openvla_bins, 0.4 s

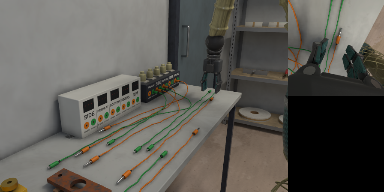R 338 -40 1246, 1 94 35, 84 18 -51, 56. Camera 433, -1 -95 -32

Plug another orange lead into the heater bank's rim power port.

128 137 131 128 129 128 127
